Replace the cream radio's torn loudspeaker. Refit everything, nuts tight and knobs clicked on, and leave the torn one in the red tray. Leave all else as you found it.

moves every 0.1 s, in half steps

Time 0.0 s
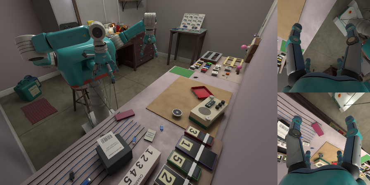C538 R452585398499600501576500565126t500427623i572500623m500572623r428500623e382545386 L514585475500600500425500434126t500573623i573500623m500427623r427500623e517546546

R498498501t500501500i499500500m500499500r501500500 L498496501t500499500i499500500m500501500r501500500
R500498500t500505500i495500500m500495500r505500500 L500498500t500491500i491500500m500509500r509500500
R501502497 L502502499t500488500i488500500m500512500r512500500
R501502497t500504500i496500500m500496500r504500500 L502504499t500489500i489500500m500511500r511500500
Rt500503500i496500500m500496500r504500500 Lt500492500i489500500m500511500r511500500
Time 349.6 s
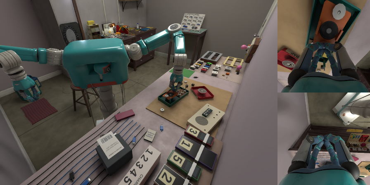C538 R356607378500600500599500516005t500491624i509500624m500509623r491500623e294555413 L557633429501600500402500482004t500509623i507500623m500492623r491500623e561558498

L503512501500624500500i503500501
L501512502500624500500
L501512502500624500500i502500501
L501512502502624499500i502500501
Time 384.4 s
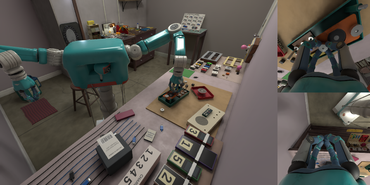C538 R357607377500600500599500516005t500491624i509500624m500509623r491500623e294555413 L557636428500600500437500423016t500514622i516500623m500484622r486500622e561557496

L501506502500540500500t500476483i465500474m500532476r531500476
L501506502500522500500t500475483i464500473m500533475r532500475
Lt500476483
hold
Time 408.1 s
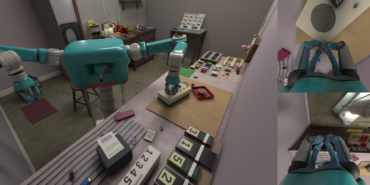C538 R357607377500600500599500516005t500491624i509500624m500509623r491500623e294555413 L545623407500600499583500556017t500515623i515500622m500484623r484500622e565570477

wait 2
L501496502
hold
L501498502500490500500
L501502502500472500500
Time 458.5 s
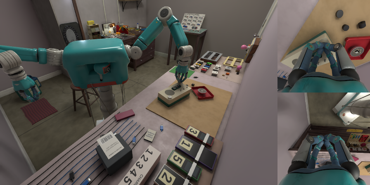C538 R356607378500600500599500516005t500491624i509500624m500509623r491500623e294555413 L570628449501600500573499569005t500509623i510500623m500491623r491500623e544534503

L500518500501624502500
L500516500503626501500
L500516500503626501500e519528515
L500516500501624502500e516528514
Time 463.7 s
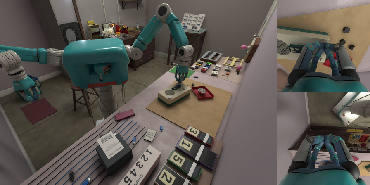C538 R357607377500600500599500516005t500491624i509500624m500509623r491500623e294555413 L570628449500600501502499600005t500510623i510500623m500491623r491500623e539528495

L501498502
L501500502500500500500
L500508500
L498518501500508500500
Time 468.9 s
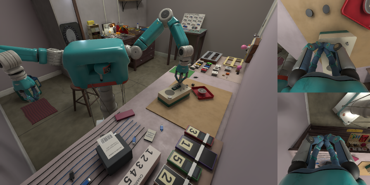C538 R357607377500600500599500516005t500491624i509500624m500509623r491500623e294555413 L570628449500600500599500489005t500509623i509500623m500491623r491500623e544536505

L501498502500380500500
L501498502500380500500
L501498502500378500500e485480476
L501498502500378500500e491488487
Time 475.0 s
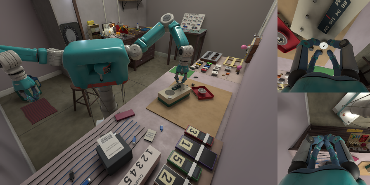C538 R357607377500600500599500516005t500491624i509500624m500509623r491500623e294555413 L570628449500600500413500451031t500523623i522500623m500478623r478500623e549544512

L498508501500460500500
L501510502500466500500
L501510502500480500500
L501508502500492500500
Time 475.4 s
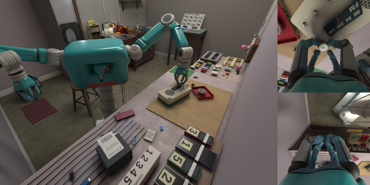C538 R357607377500600500599500516005t500491624i509500624m500509623r491500623e294555413 L570630449500600500427500432032t500523623i523500623m500477623r477500623e549544511

hold
hold
hold
Lt500493500i495500500m500505500r505500500
Lt500491500
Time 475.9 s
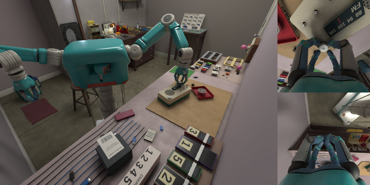C538 R357607377500600500599500516005t500491624i509500624m500509623r491500623e294555413 L570631449500600500427500431027t500520623i521500623m500479623r479500623e549544510

Lt500496500i495500500m500506500r505500500
Lt500496500i495500500m500506500r505500500
Lt500499500i497500500m500503500r503500500
Lt500490495i486500493m500515492r514500493
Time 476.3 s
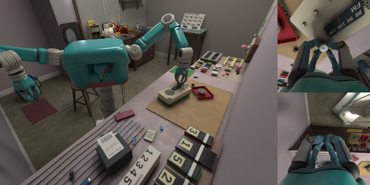C538 R357607377500600500599500516005t500491624i509500624m500509623r491500623e294555413 L570631449500600500427500431020t500516623i517500624m500483624r483500623e549544510

Lt500480488i473500482m500528481r527500482
Lt500476483i467500474m500534473r532500475
L498500501500504500500t500476483r532500475
L498502501500508500500t500476483i468500475m500533474
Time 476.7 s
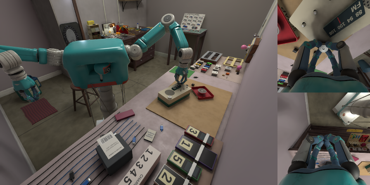C538 R357607377500600500599500516005t500491624i509500624m500509623r491500623e294555413 L570631449500600500426501433016t500514622i515500622m500484622r485500622e550545510

L498504501500524500500
L500506500500544500500
L500506500500546500500
L500506500500530500500
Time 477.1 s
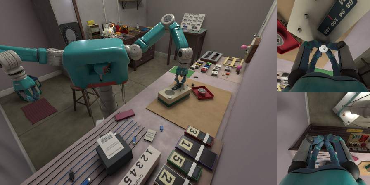C538 R357607378500600500599500516005t500491624i509500624m500509623r491500623e294555413 L570631449501600500411501454016t500514622i515500622m500484622r485500622e550545510

L500506500500514500500
hold
L500506500500504500500
hold
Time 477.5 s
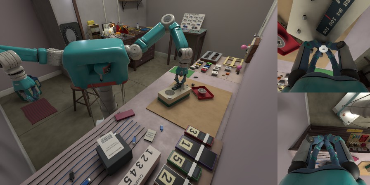C538 R357607378500600500599500516005t500491624i509500624m500509623r491500623e294555413 L570631449501600500410501456016t500514622i515500622m500484622r485500622e550545510

hold
L500506500501530502500
L500506500501552502500
L500506500500542500500
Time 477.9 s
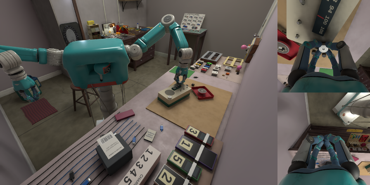C538 R357607378500600500599500516005t500491624i509500624m500509623r491500623e294555413 L570631449501600500403501477016t500514622i515500622m500484622r485500622e550546511

L500506500500520500500
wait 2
Lt500481488i474500483m500527482r525500483
L500504500t500493497i490500496m500510496r510500496
Lt500501500i501500500m500499500r499500500
L500504500500500500500t500502500i502500500m500498500r498500500
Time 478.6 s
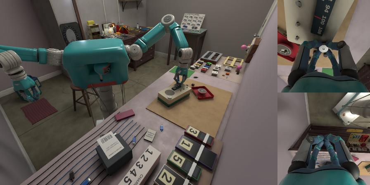C538 R357607377500600500599500516005t500491624i509500624m500509623r491500623e294555413 L570631449501600500402501480019t500516622i517500622m500483623r483500622e550546511

L500502500t500503500i503500500m500497500r497500500
L500500500500498500500t500504500i503500500m500496500r497500500
L498496501500492500500i503500500r497500500
L498492501500488500500t500503500m500497500
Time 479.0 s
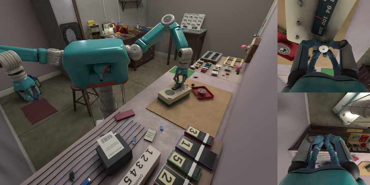C538 R357607377500600500599500516005t500491624i509500624m500509623r491500623e294555413 L570631449501600500403501476026t500520622i520500622m500479622r480500622e550545511

L499478498500486500500m500498500
L497466495500484500500t500502501i502500501r498500501
L486462478500488500500t500502501i502500501m500498501
L473468458r498500501
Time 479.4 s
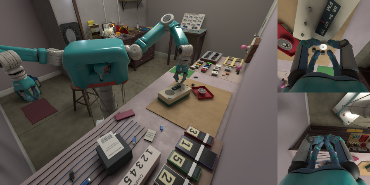C538 R357607378500600500599500516005t500491624i509500624m500509623r491500623e294555413 L568625446501600500406501467031t500522623i522500623m500478623r478500623e549545511

L460480437t500501500i502500500
L453490423t500501500
L449494416i501500500r499500500
L447496415
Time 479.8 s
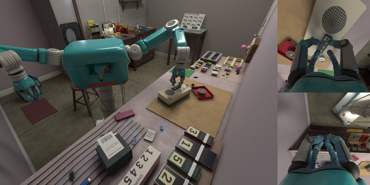C538 R357607377500600500599500516005t500491624i509500624m500509623r491500623e294555413 L558623429501600501405501467032t500523623i523500623m500477623r477500623e557552501

L447496415
L449494416
L453494423e525562417
L459496434
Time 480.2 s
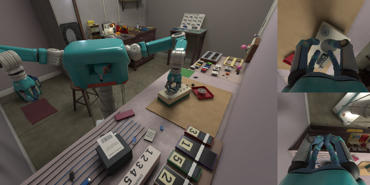C538 R357607377500600500599500516005t500491624i509500624m500509623r491500623e294555413 L549622413501600501406501467032t500523623i523500623m500477623r477500623e565567483

L471496457
L484498479
hold
L499498498
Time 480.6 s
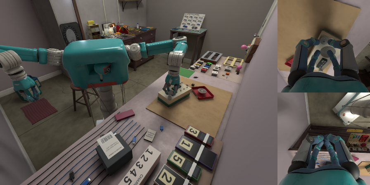C538 R357607377500600500599500516005t500491624i509500624m500509623r491500623e294555413 L545622407501600501406501467032t500523623i523500623m500477623r477500623e566572476

hold
hold
L499498503
hold
hold
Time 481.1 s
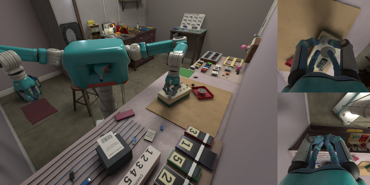C538 R357607377500600500599500516005t500491624i509500624m500509623r491500623e294555413 L545622407501600501406501467032t500523623i523500623m500477623r477500623e566572475

hold
L501500502498484501500
L499506503498468501500
L499512503501454502500
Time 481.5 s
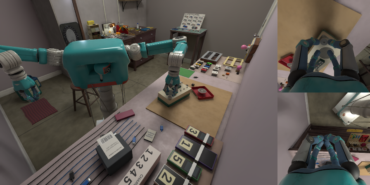C538 R357607377500600500599500516005t500491624i509500624m500509623r491500623e294555413 L545624407500600500412500453032t500523623i523500623m500477623r477500623e566572476

L498516501501446502500
L498522501498460501500
L499526503498480501500
L499522503500492500500
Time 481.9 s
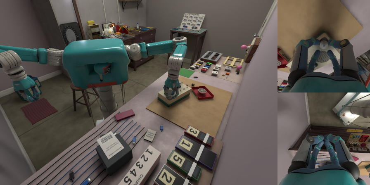C538 R357607377500600500599500516005t500491624i509500624m500509623r491500623e294555413 L544629407500600500426499432032t500523623i523500623m500477623r477500623e566573476

L498514501
L500506500
L501500502
hold
hold
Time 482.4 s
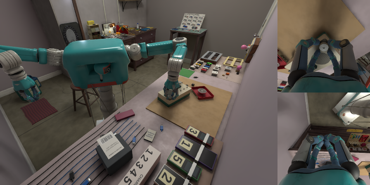C538 R357607377500600500599500516005t500491624i509500624m500509623r491500623e294555413 L544631407500600500426500432032t500523623i523500623m500477623r477500623e566574476

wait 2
Lt500495500i495500500m500505500r505500500
hold
Li495500500m500505500r505500500
Lt500495500i495500500m500505500r505500500
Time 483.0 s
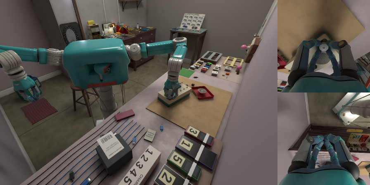C538 R357607377500600500599500516005t500491624i509500624m500509623r491500623e294555413 L544630407500600500426500432023t500519623i519500623m500482623r482500623e566574476

Lt500501500i495500500m500505500r505500500
Lt500495497i492500496m500508496r508500496
Lt500485491i478500487m500521487r521500487
Lt500476484i467500475m500532475r532500475
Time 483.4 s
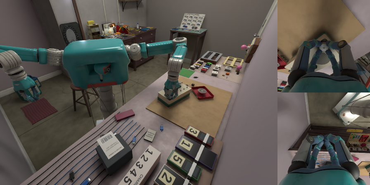C538 R357607377500600500599500516005t500491624i509500624m500509623r491500623e294555413 L545631407500600500426500432018t500517622i516500623m500485622r485500622e566574476

L498498501500504500500t500475484i466500473m500533474r533500474
L498502501500508500500
L498504501500522500500
L499504503500542500500i467500475
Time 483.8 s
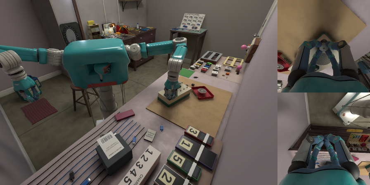C538 R357607377500600500599500516005t500491624i509500624m500509623r491500623e294555413 L544631407500600500421500439017t500516621i516500622m500485622r485500621e566574476

L499506503500544500500
L499504503500530500500
L498504501500514500500
hold
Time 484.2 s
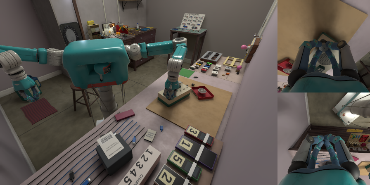C538 R357607377500600500599500516005t500491624i509500624m500509623r491500623e294555413 L544631407500600500410500457016t500515621i515500622m500486621r485500621e566574476

hold
L501504502500530500500
L501504502500554500500
L499504503500542500500
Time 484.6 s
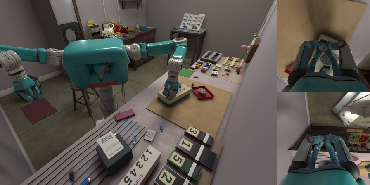C538 R357607377500600500599500516005t500491624i509500624m500509623r491500623e294555413 L544631407500600499402500478016t500515621i515500622m500486621r486500621e566574476

L499504503500520500500
hold
hold
L500504500502528499500
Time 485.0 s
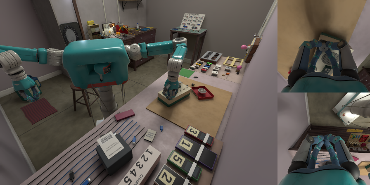C538 R357607377500600500599500516005t500491624i509500624m500509623r491500623e294555413 L544631407500600499401500484016t500515621i515500622m500486621r486500621e566574476

L498504501502550499500m500532476r531501477
L499504503500542500500
L499504503500522500500
hold
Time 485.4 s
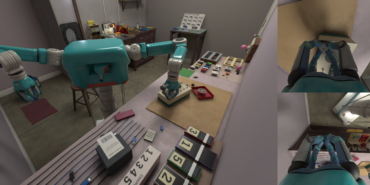C538 R357607377500600500599500516005t500491624i509500624m500509623r491500623e294555413 L544631407500600499400500506016t500515621i515500622m500486621r486500621e566575476

hold
Lt500482489i474501482m500525483r525501484
Lt500494497i490500496m500510496r509500496
L499502503501502502500t500501500i501500500m500499500r499500500
L501502502501500502500t500502500i502500500m500498500r498500500
L501502502500498500500t500503500i503500500m500498500r497500500
L499500503500496500500m500498500
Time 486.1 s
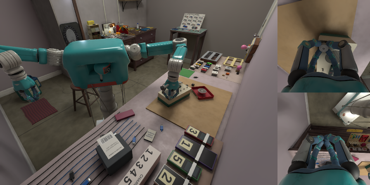C538 R357607377500600500599500516005t500491624i509500624m500509623r491500623e294555413 L544631407499600500400499505022t500518622i518500622m500483622r483500622e566575476

L499496503500492500500t500502500
L500494500500484500500t500500499
L500488500500470500500t500499500
L501480502500458500500t500501500i502500500m500497500r497500500
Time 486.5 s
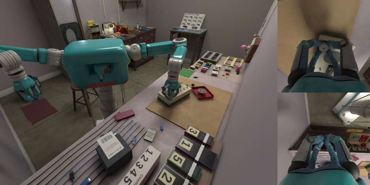C538 R357607377500600500599500516005t500491624i509500624m500509623r491500623e294555413 L544631407499600500400499492024t500519621i520500622m500482622r482500622e566575476

L505470509500460500500t500503502i503500501m500496501r496500501
L511466517500472500500
L527472534500492500500t500503501m500497501
L544480554500510500500i501500500
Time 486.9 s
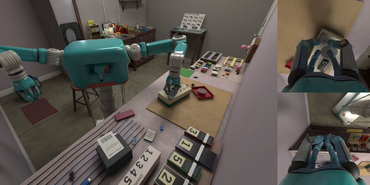C538 R357607377500600500599500516005t500491624i509500624m500509623r491500623e294555413 L546625409500600499404500472030t500522623i522500623m500478623r478500623e566570481

L557490570500520500500i501500500r499500500
L562496576500524500500
L564498579500526500500
L564498579500526500500
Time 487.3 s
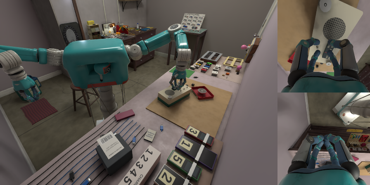C538 R357607377500600500599500516005t500491624i509500624m500509623r491500623e294555413 L560624426499600499401499488032t500523623i523500623m500477623r477500623e560556497

L564498579500524500500e463454555
L566500579502524499500
L565500577501524497500
L563504578499524498500
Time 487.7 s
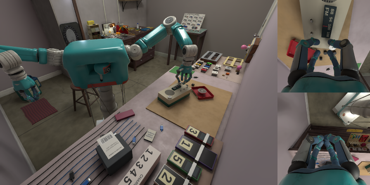C538 R357607377500600500599500516005t500491624i509500624m500509623r491500623e294555413 L574624443500600500400500506032t500523623i523500623m500477623r477500623e552547508

L558516573500520500500
L554532564500516500500
L543548552502510499500
L532552540
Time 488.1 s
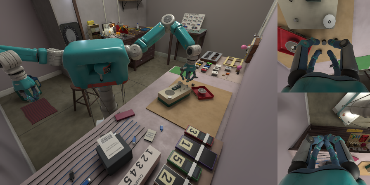C538 R357607377500600500599500516005t500491624i509500624m500509623r491500623e294555413 L586631457500600500402500518032t500523623i523500623m500477623r477500623e550545511

L520540526500502500500
L512522514
L503508505
hold
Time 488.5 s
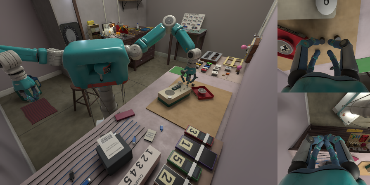C538 R357607377500600500599500516005t500491624i509500624m500509623r491500623e294555413 L589637461500600500402500519032t500523623i523500623m500477623r477500623e551547510

hold
hold
hold
L501506497500506500500
L502516495502512499500
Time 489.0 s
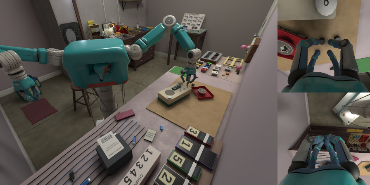C538 R357607377500600500599500516005t500491624i509500624m500509623r491500623e294555413 L589638460500600500402500520032t500523623i523500623m500477623r477500623e551547510

L503528496502514499500
L503532496499510498500
L502526499
L500518500
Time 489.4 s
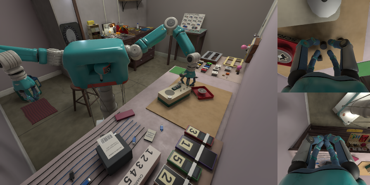C538 R357607377500600500599500516005t500491624i509500624m500509623r491500623e294555413 L589644459500600500404500527032t500523623i523500623m500477623r477500623e554550508

hold
hold
hold
hold
Lt500497500i496500500m500504500r503500500
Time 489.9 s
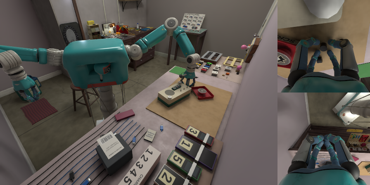C538 R357607377500600500599500516005t500491624i509500624m500509623r491500623e294555413 L589645460501600500404501527032t500523623i523500623m500477623r477500623e554550507

Lt500490500i495500500m500505500r510500500
Li495500500m500505500
Lt500495500i495500500m500505500r504500500
Lt500498500i495500500m500505500r503500500
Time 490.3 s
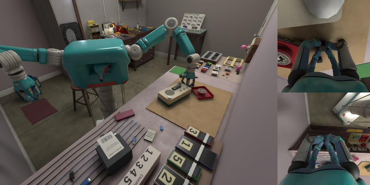C538 R357607377500600500599500516005t500491624i509500624m500509623r491500623e294555413 L589645460501600500404501527018t500514623i517500623m500482623r485500623e554550507

Lt500498500i497500499m500503499r503500499
Lt500493497i490500495m500510495r510500495
Lt500488493i484500490m500517490r517500490
Li485500491m500516491r515500491
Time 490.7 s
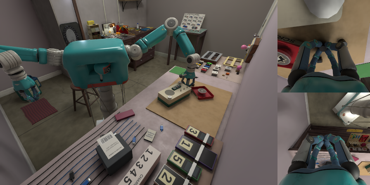C538 R357607377500600500599500516005t500491624i509500624m500509623r491500623e294555413 L589645460501600500404501527014t500512622i515500622m500485622r487500622e554550507

L500490500t500492496i489500494m500512494r512500494
L500476500
L495454496
L488436486
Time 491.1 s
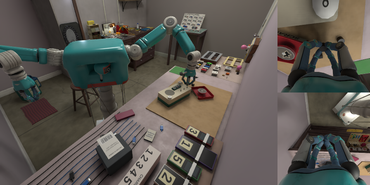C538 R357607377500600500599500516005t500491624i509500624m500509623r491500623e294555413 L589639459501600500404501527014t500513622i515500622m500485622r487500622e553548509

L481426472501498502500
L471426457501496502500e495496507
L461440442500494500500
L452458430500494500500
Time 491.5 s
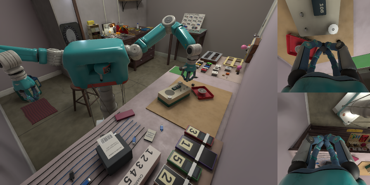C538 R357607377500600500599500516005t500491624i509500624m500509623r491500623e294555413 L581625448500600500403500524014t500513622i515500622m500485622r487500622e551547510

L448478421500492500500
L445490416500492500500
L448494421500492500500
L452496430498494501500
